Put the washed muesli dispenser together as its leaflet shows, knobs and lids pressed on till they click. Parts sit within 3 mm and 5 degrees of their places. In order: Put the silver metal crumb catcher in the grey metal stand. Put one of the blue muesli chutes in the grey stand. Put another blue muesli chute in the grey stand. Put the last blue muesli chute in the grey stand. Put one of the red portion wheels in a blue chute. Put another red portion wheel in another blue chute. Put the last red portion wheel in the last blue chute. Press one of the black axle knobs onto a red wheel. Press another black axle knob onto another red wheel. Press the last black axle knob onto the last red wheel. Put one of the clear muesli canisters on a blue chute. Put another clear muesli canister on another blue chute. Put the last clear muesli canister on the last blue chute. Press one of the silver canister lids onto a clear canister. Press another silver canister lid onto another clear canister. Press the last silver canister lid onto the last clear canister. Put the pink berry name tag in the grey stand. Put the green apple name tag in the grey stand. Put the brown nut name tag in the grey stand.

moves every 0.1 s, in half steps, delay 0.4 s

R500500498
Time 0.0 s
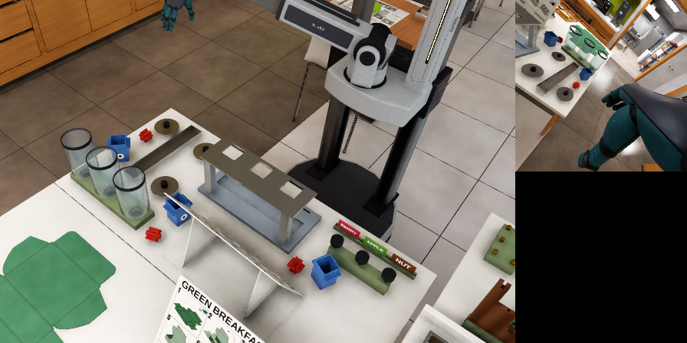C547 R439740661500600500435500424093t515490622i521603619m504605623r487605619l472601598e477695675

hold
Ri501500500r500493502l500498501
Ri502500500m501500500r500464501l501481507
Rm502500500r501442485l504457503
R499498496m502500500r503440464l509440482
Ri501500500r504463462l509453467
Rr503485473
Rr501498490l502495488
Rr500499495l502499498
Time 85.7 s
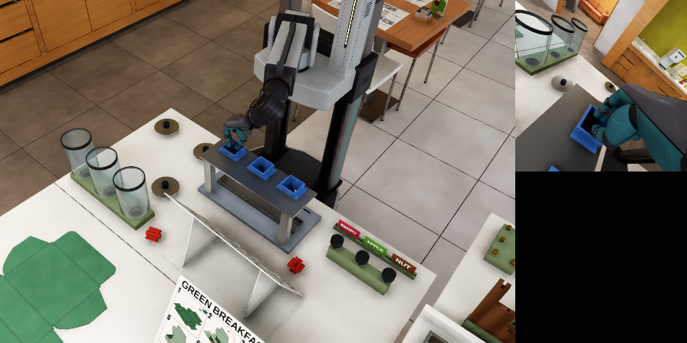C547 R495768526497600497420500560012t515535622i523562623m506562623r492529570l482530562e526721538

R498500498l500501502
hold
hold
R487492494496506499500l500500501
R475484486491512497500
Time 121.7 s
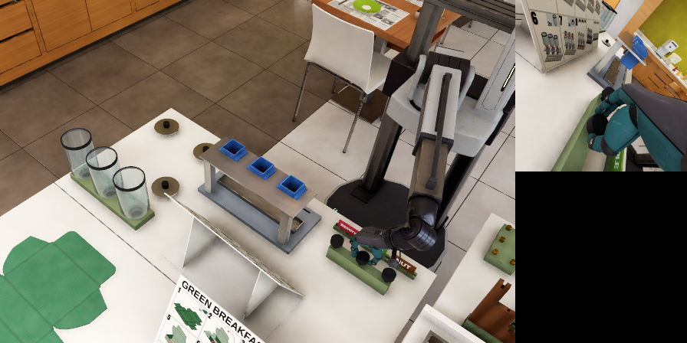C547 R594799444499600500422500563036t515519622i524570623m507570623r491531578l482532570e626746453

Rt501511499i499495499m500495499l502499496
Rt501511498i499494499m500494498r500499496l502499496
Rr500499496l502500496
Rr500499496l501499496
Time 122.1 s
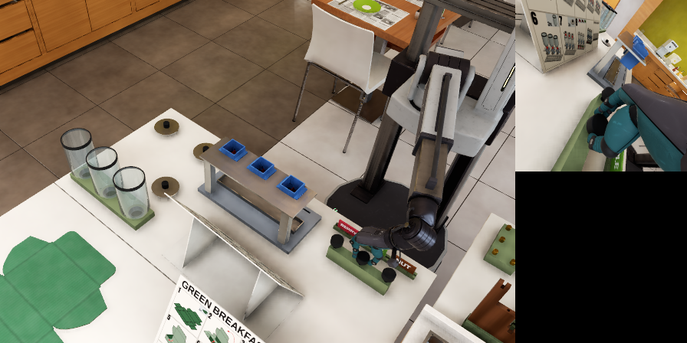C547 R594799444499600500422500563034t515519622i524567623m506569623r491531578l482532570e626746453

R498488502r500499496l501499496
R498466502r500499496l500500497
R498446500t501512498r500499496l500500498
R498436500m500494498r500499496l500500498
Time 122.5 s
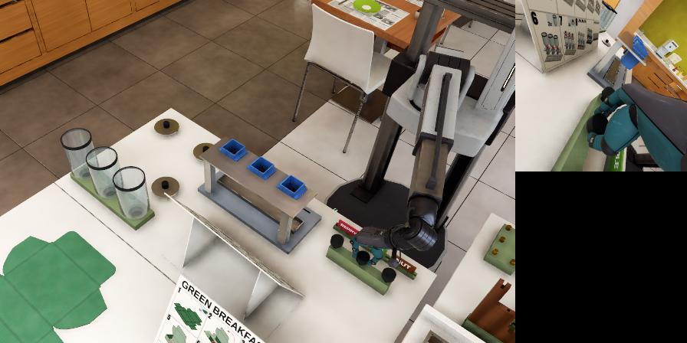C547 R594799444499600500422500563033t515521622i524567623m506569623r492530574l484531564e626746453

R495438509495504497500i499493499r500499496l500501498
R489442522489510492500t500512497r500500496
R482450539482516489500t501513497m500493498l500501499
R473462559477522485500r500500497
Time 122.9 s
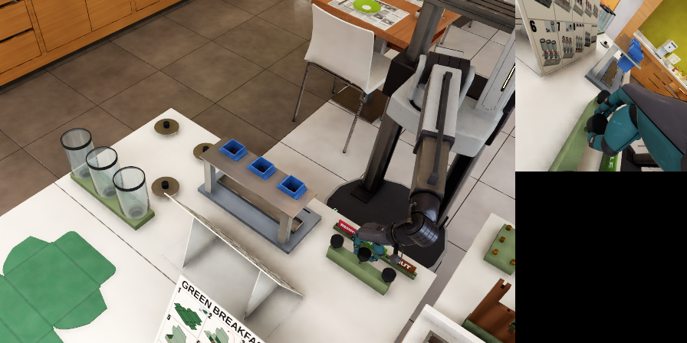C547 R594793444499600500423500563033t515521622i524567623m506569623r492529569l484530560e627741453

R469470570475524482500i499493498r500500497
R463474575475524482500t501514496
R460478579475524482500r500501498
R457480584475524482500m499492497
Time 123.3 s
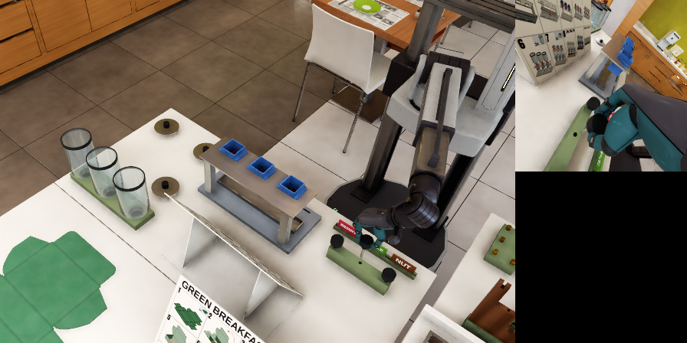C547 R593781448504600492427508568032t515521622i524567623m506569623r492528566l483531557e623729459

R455484586477524481500
R453486586477524481500t501514497
R449490589477526481500
R446492592477526483500
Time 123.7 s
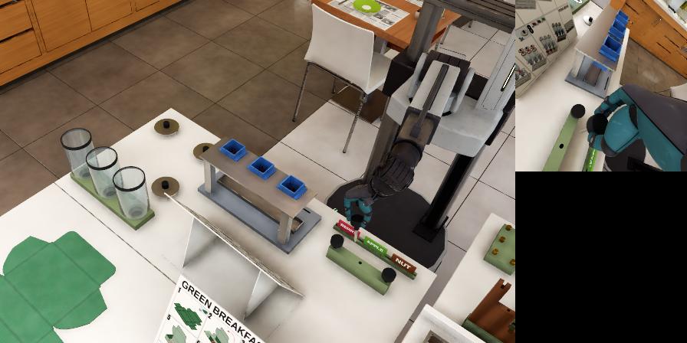C547 R586775463513595472442531576032t515521622i524567623m506569623r492528564l483531557e611721479

R444496590477526485500
R444500590476526488500
R444504590476526488500
R443508588478528489500
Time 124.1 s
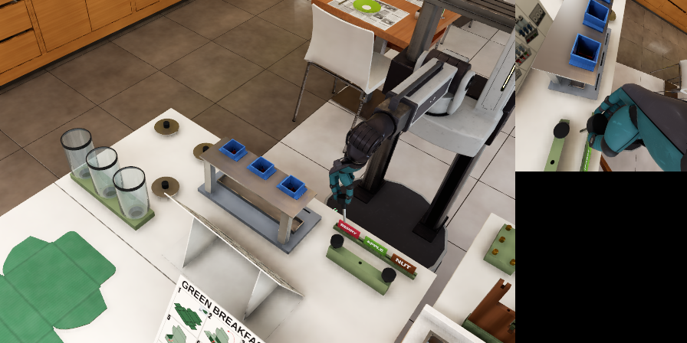C547 R577772481519586452462551577032t515521622i524566623m506568623r492529564l483531557e598717503

R439512587478530491500
R440516582476528492500
R442518580475528494500
R443520576477530496500
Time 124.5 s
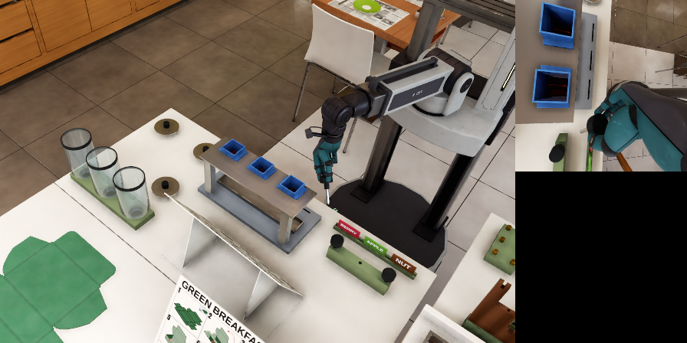C547 R565771499516574434483568571032t515521622i524566623m506568623r492529564l483531557e586718527

R445522574477530496500
R446522567477530498500
R448524565475530498500
R451524561476530500500
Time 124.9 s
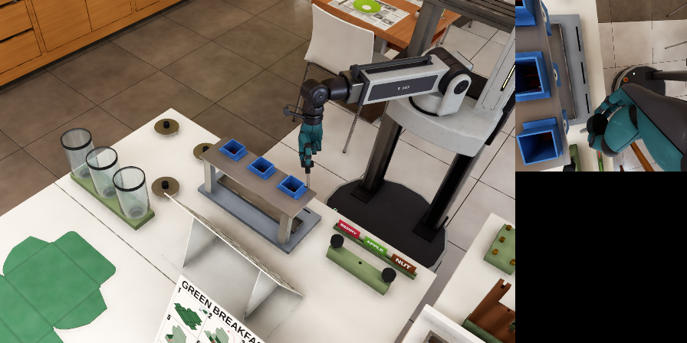C547 R552773516505559420501580560032t515521622i524566623m506568623r492529564l483531557e577723548

R453526558476532500500
R454526554476532500500
R455524550476530500500
R457522545476530502500
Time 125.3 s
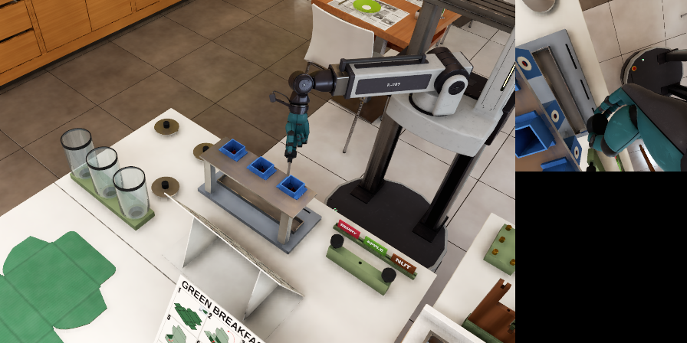C547 R542777529490546412513588545032t515521622i524566623m506568623r492529564l483531557e571730567

R458520543476530502500
R460518539474530502500
R463516532474530502500
R464514526476530500500
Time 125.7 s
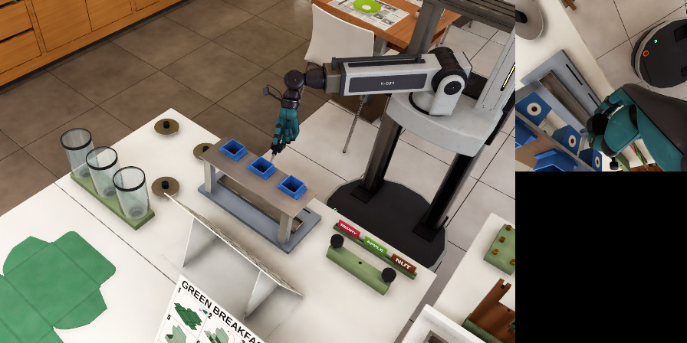C547 R530782542468527409522595521032t515521622i524566623m506568623r492529564l483531557e568739581

R468510513480526499500
R471506495486518500500
R479502485492510499500
hold
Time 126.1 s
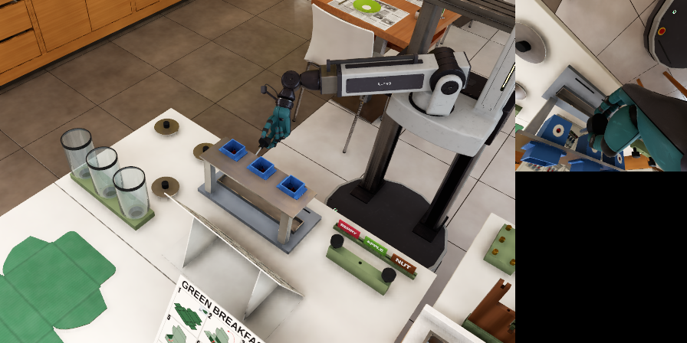C547 R521785551449510415523597497032t515521622i524566623m506568623r492529564l483531557e568748590

hold
hold
hold
hold
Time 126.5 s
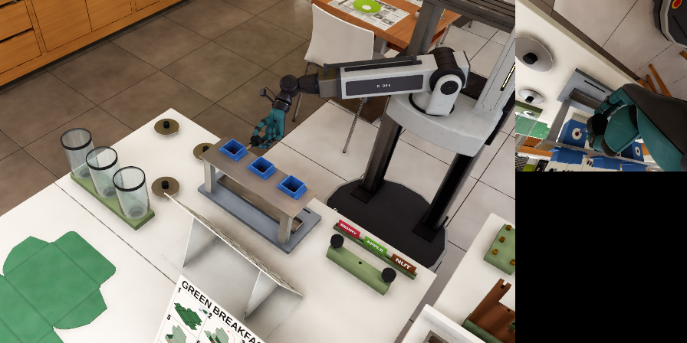C547 R515786552437501422522596483032t515521622i524566623m506568623r492529564l483531557e567753591

R499500496498500500500
hold
hold
Rt500514497
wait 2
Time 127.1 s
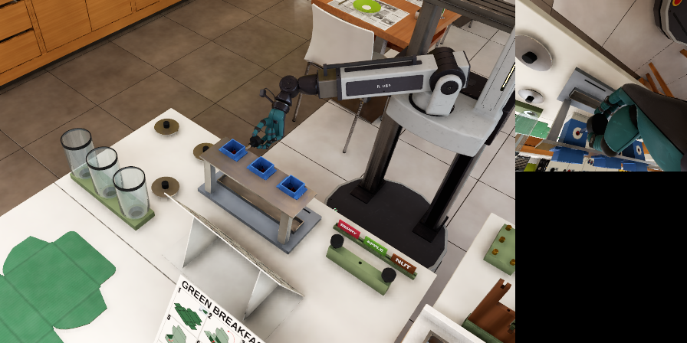C547 R515786552437500422522596483032t515521622i524566623m506568623r492529564l483531557e567753591

R495502495498500502500
R491502493497500505500
R491502491497500505500
R491502491
R492502489
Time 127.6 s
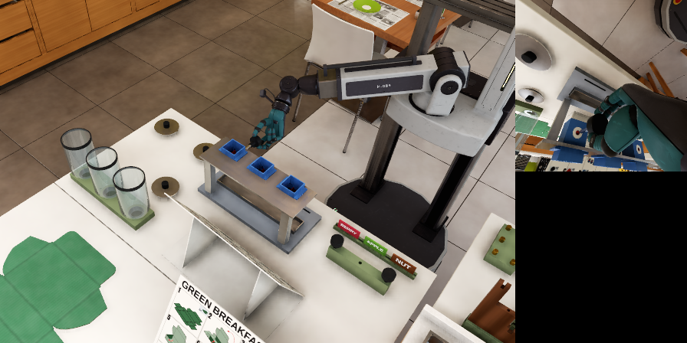C547 R515786552437500422522596482032t514521622i524566623m506568623r492529564l483531557e567753591

R492502489
R492502489
R490500489
R490500489
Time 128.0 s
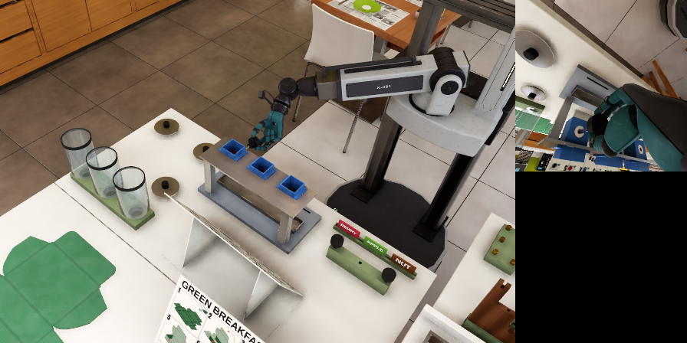C547 R513787550437497422520596480032t514521622i524566623m506568623r492529564l483531557e566754590

R492500489
R492500489
R492500489
R492500489
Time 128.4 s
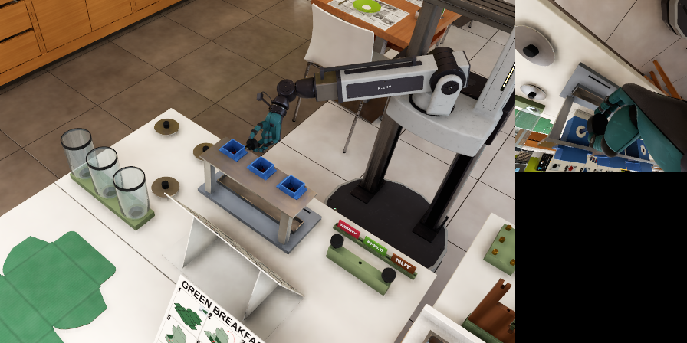C547 R511787548437497422520596480032t514521622i524566623m506568623r492529564l483531557e564755589

R492500489
R492500489
R490500489
R490500489
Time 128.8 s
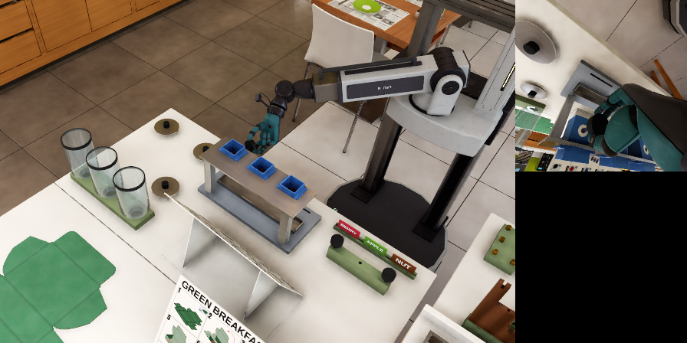C547 R510787546437497422520596480032t514521622i524566623m506568623r492529564l483531557e563755587

R492500489
R494500489498500498500
R497500492492500489500
R497502496485500480500
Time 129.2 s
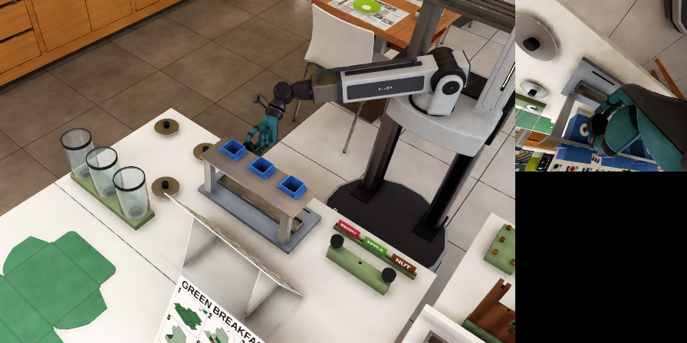C547 R508787544437497422520596480032t514521622i524566623m506568623r492529564l483531557e561755586

R500500498480500475500
R500500498478500475500
R500500498478500475500
R500502498478498475500
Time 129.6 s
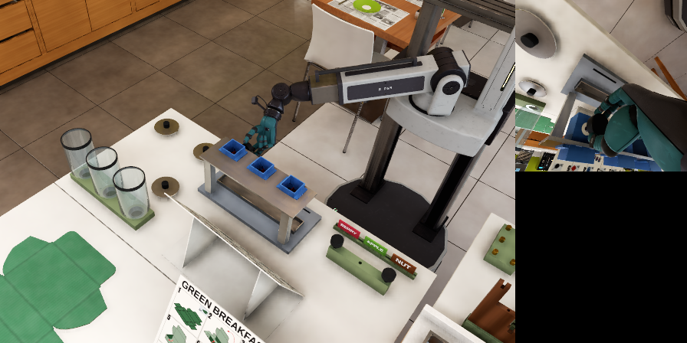C547 R507787543437497422523595478032t514521622i524566623m506568623r492529564l483531557e559755585

R502500498477498473500
R500500498482500477500
R500500500497500496500
R498502500515500520500
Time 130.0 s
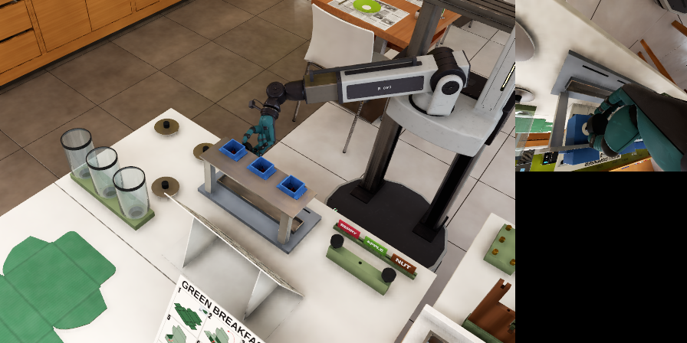C547 R507787543436496423539585463032t514521622i524566623m506568623r492529564l483531557e555757588

R498500498525500530500
R498500498527500532500
R500500498527500532500
R500500498523500527500
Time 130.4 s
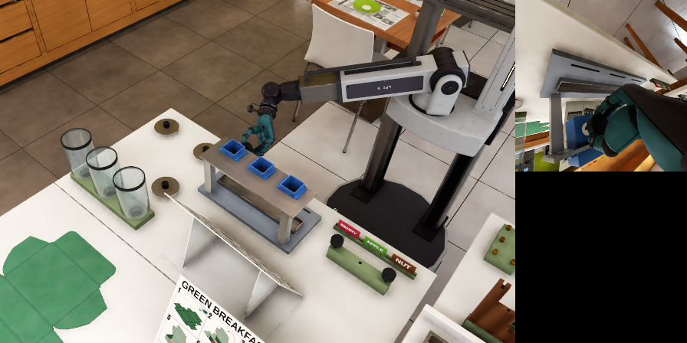C547 R507787543436496423549574455032t514521622i524566623m506568623r492529564l483531557e552759590

R497500496508500509500
R495500493492500491500
R492500491487500482500
R494500491485500482500
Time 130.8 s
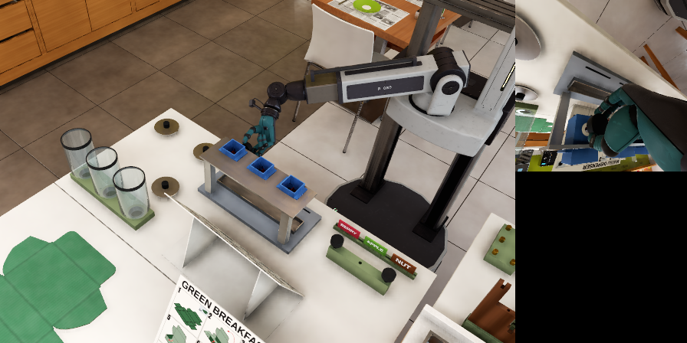C547 R507787543437496422530591471032t514521622i524566623m506568623r492529564l483531557e557756586

R492500491490500489500
R492500489
R492500489
R494502491
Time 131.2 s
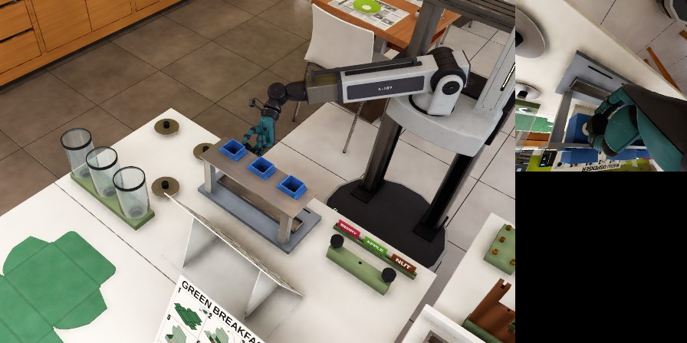C547 R507787542437496422530591471032t514521622i524566623m506568623r492529564l483531557e556756586

R495502493
hold
R497500494
hold
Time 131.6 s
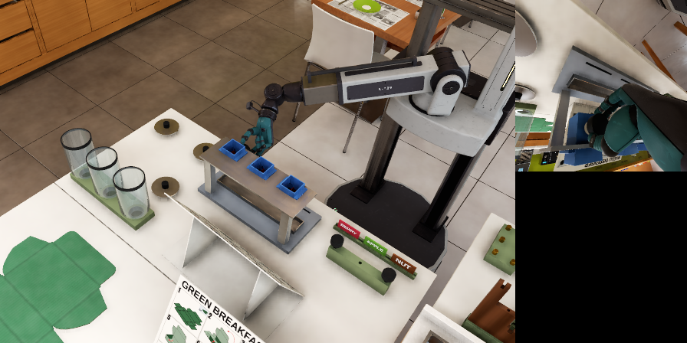C547 R505787540437496423536587466032t514521622i524566623m506568623r492529564l483531557e553757585

Rt501507499i500497500m500496499r500500499
R497500496t499500500i500499500m500499500r500500499
Rt500499500i500501500m500501500r499500500
Rr499500500
Rt500499500i500501500m500501500r500500499
Ri500501500m500501500r500500499
R502500500t500495500i500506500m500506500r500500501l500500501
R502500502t500493500i500512500m500510500r500501505l500500502
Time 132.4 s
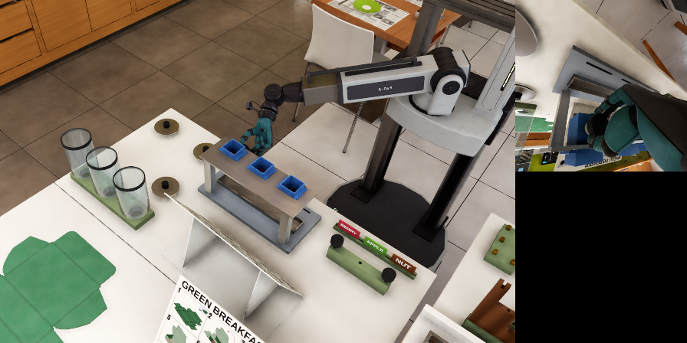C547 R505787540437496423536587466035t514519622i524567623m506569623r492529564l483531557e553757585

R505500505i500512500m500510500r500501506l500500505
R510500513t501497500l500500507
R517500518t501501500m501502500r499502508l500500510
R520500521l500501508
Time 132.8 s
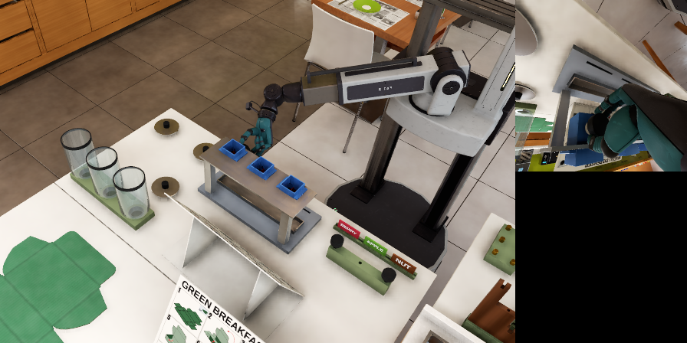C547 R505787540437496423536587466039t514517622i524570623m506572623r492529565l483531557e553757585

R515500516r499500504
Rr500500502
R500502500l500501502
hold
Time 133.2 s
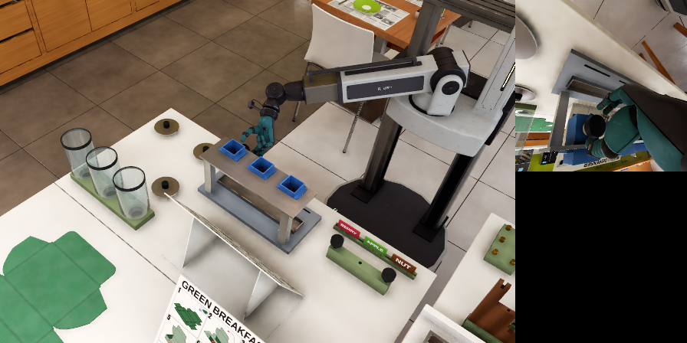C547 R506787542437496423536587466055t515512622i524581623m506581623r492530571l483531563e555757587

hold
R508498499504494501500t500499500i500501500m500502500
R518494497511488504500
R530490487515480508500
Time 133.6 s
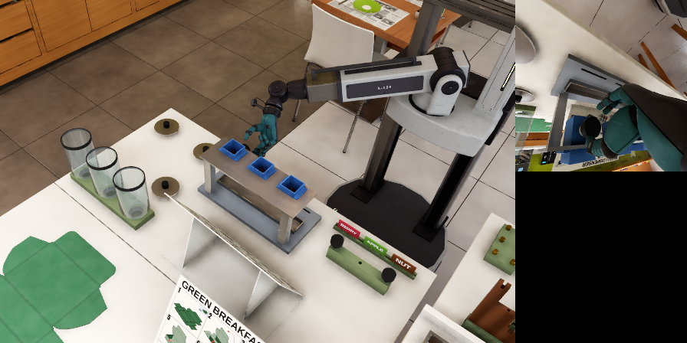C547 R509787545437496423536587466053t515513622i524582623m507581623r492531578l482532569e557757589

R540486473520474509500t500499500
R545484464522470511500l500500501
R546484458520470511500
R547484454520470509500
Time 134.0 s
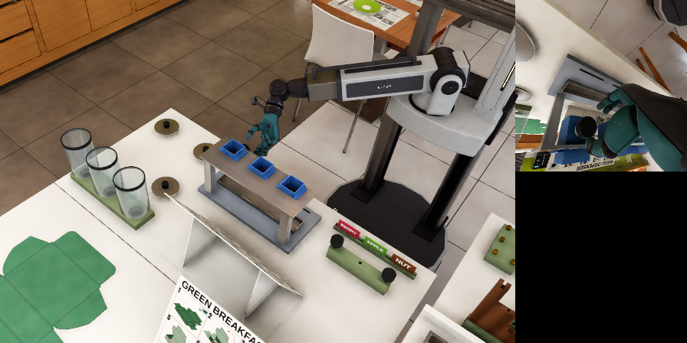C547 R511787545440498420536589471055t515513622i524582623m507583623r492531578l482532570e558755589

R547484450522470509500
R547484450522470511500
R548486448522470511500
R548486446522470509500
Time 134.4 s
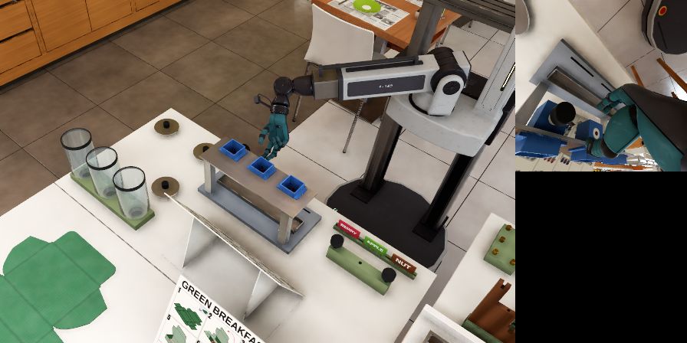C547 R522783537460507409532595494056t515512622i524582623m507583623r492531578l482532570e561749584

R550488443522470509500
R551488441520470511500
R551488441520470511500
R551488439522470511500
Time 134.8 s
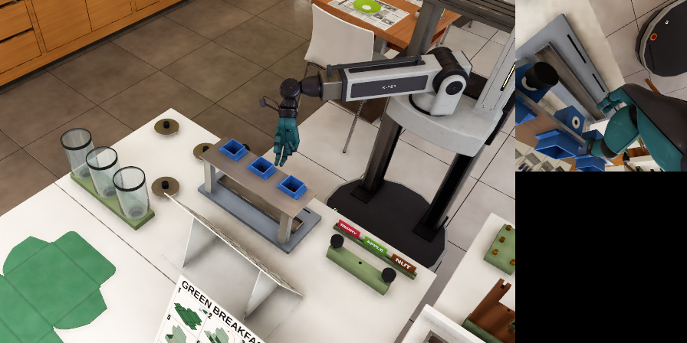C547 R533781526479520404524596515056t515512622i524582623m507583623r492531578l482532570e565741573

R551490439520470511500
R553492437520470513500
R553494437520470513500
R553494437520472513500
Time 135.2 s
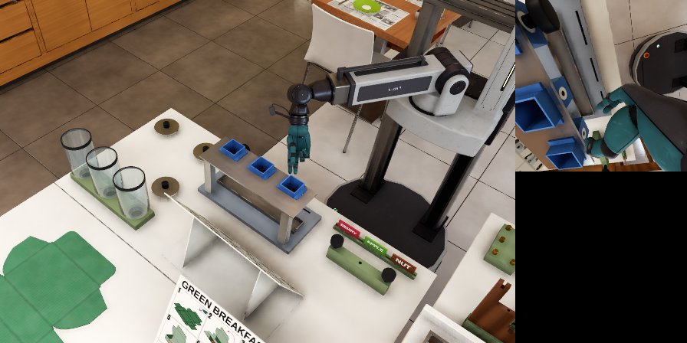C547 R544779516495533406513594532056t515512622i524582623m507583623r492531578l482532570e570734559

R554496435520472513500
R554498435519470515500
R552500435519470515500
R552500435519472515500
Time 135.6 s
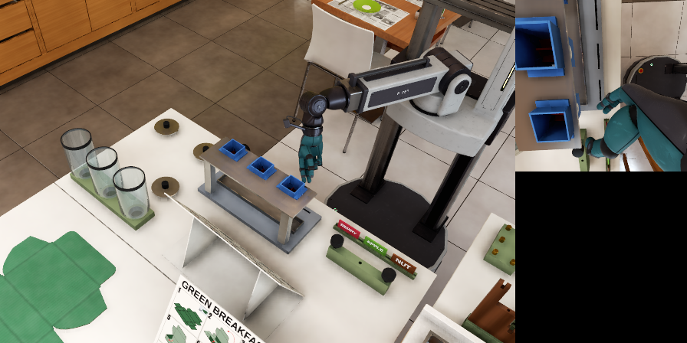C547 R557777502513549414493587548056t515512622i524582623m507583623r492531578l482532570e578729544

R554502433519472515500
R552504435519472517500
R552506433517472518500
R550506435517472518500
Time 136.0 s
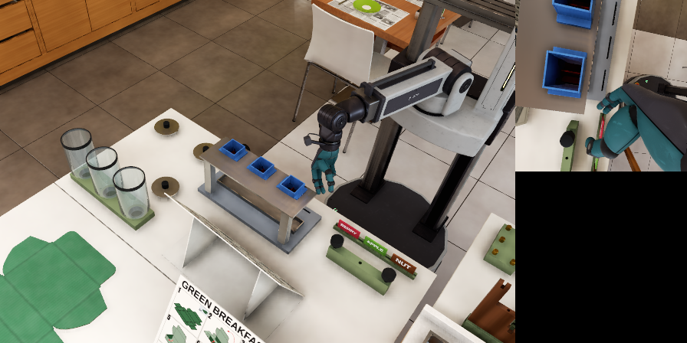C547 R569777488524563426472577557056t515512622i524582623m507583623r492531578l482532570e587726527

R550506433517472520500
R548508434517474520500
R548510434517474520500
R546510436517472520500
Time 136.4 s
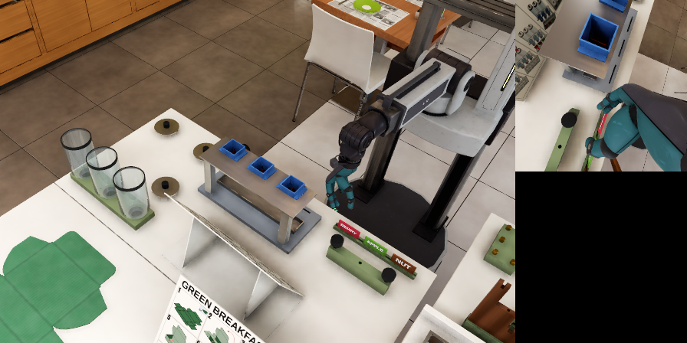C547 R581779475529575441452565559056t515512622i524582623m507583623r492531578l482532570e598724510

R544512436517472520500
R543514436517474520500
R542514435517474520500
R540514435515474520500
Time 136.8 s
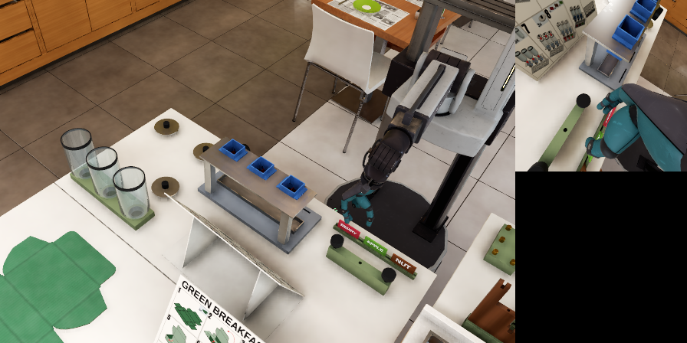C547 R590781463527585456434550556056t515512622i524582623m507583623r492531578l482532570e611725493

R539514437515474520500
R537516437517472520500
R535518438517472520500
R531520442515474520500
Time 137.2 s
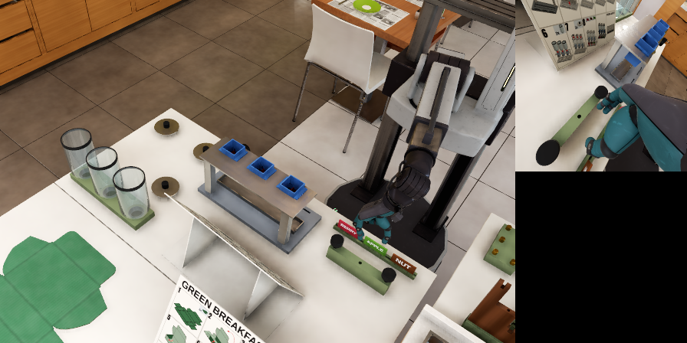C547 R599783451521594472417532546056t515512622i524582623m507583623r492531578l482532570e624728477

R528522447515474518500
R520520460512478514500
R510518476510484511500
R504512489505492505500
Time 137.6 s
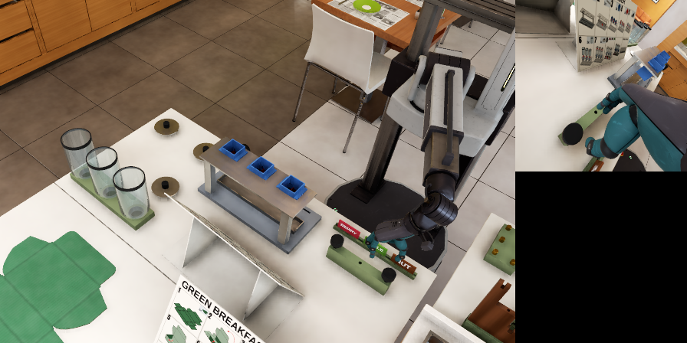C547 R608788436509599490405512529056t515512622i524582623m507583623r492531578l482532570e636733462

hold
hold
R496500501500500500500
R496502501t500502500m500498500
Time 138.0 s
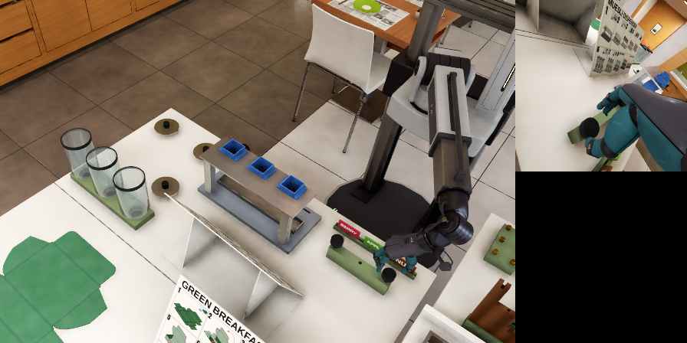C547 R612792429500600500401500516056t515512622i524582623m507583623r492531578l482532570e644739453

R498514500t500505500i500497500m500495500
R498526500m500495500
R498532500i500497500m500495500
R498532500i500497500m500495500
R498520500t500501500i500496500m500495500
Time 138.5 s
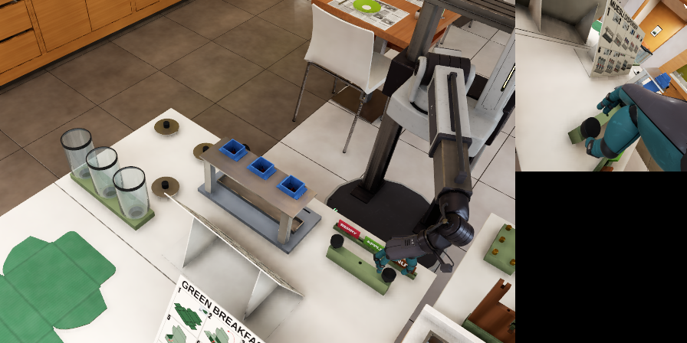C547 R612792429500600500401500516056t515512622i524582623m507583623r492531578l482532570e645740453

Rt500501500i500496500m500495500
Rt500502500i500494500m500495500
Rt500503500i500493500m500495500
Rt499504500i500493500m500494500
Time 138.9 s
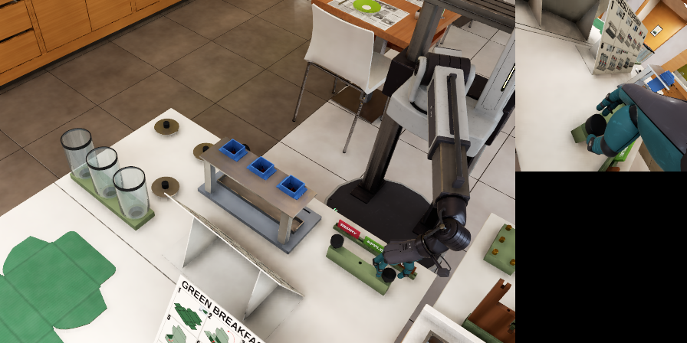C547 R612798429500600500401500516046t515517622i524579623m507576623r492531578l482532570e645745453

Rt499505500i500493500m500499500
Rt499500500i500493500
Ri500493499
Rt501506498i499496499m500495498r500500499
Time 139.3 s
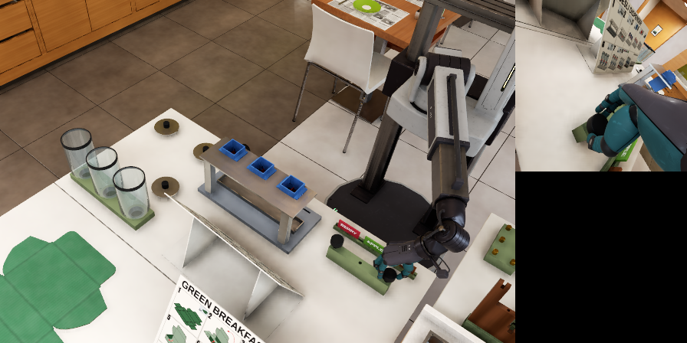C547 R612799429500600500401500516038t516519622i524572623m507570623r492531578l482532570e645746453

Rt501514497i499496499m499493498r500499496l501500497
Rt501512498l502499496
Rt501512498i499495499r500499496
Rr500499496l502499496
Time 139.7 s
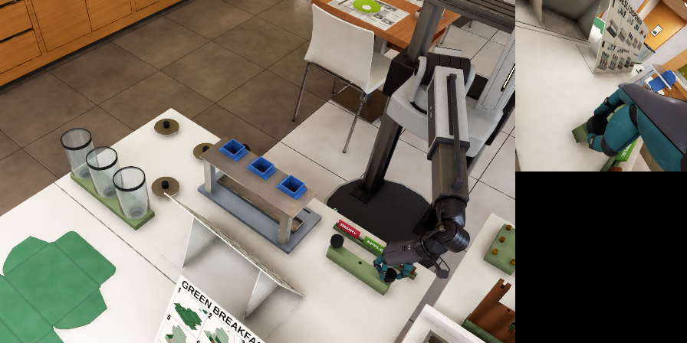C547 R612799429500600500401500516035t515518622i524566623m507570623r492531578l482532570e645746453

Rr500499496l501499496
Ri499494499r500499496l501499496
Rr500499496l501500496
Rr500499496l501500497
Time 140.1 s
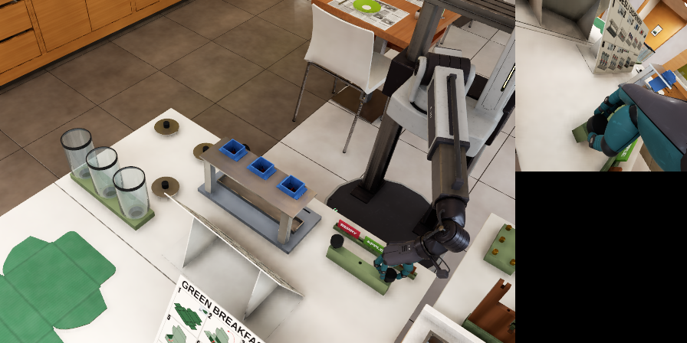C547 R612799429500600500401500516032t515520622i524566623m506569623r492530575l483531567e645746453

R496500503r500499496l500500497
Rr500499496
hold
Rr500500497l500501499
hold
